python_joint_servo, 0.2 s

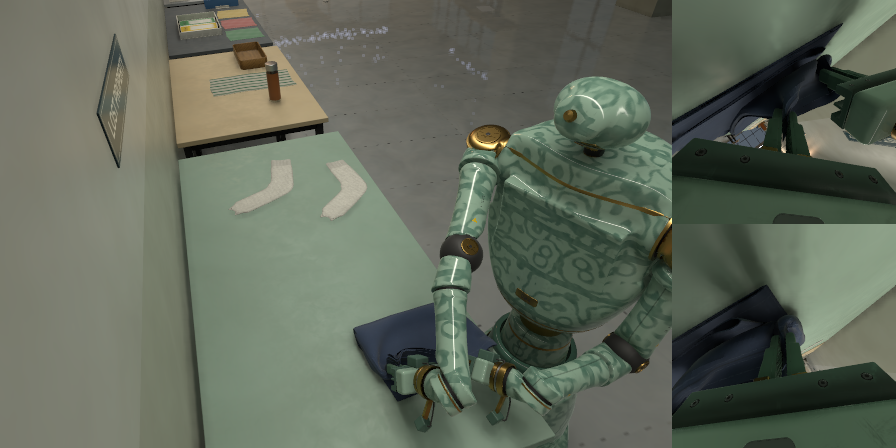R joints 79 -24 -121 22 125 -137 36, 515 -85 868, -5 -78 -62, 91 -29 30, 8. L joints 7 -2 -12 107 87 -91 91, 410 -23 882, 19 -91 -36, 67 -14 73, 7. Torso joints 330. Base. Camera 967 335 1791, -46 -63 -63, -80 60 -3
right.servo_j([1.372, -0.413, -2.106, 0.377, 2.178, -2.385, 0.635])
right.gripper.move(0.008)
left.servo_j([0.121, -0.036, -0.202, 1.869, 1.526, -1.582, 1.583])
left.gripper.move(0.007)
torso.move(0.330)
base.move(0.000, 0.000, 0.000)

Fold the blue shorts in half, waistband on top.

right.servo_j([1.405, -0.361, -2.099, 0.492, 2.207, -2.397, 0.701])
right.gripper.move(0.006)
left.servo_j([0.118, -0.039, -0.209, 1.878, 1.514, -1.584, 1.592])
base.move(0.005, 0.015, 0.000)
